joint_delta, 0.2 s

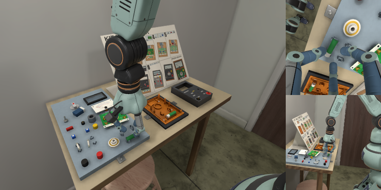R joints -17 28 126 -6 19 19, 356 119 42, 0 0 -100, 100 7 0, 33, tips 0 -25 146, 21 12 147, -22 12 147. Torso joints 290. Camera 33 255 399, 73 -40 -55, -49 -87 -1

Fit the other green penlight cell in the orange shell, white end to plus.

R497505499499495470499t500499500i500500500m500500500
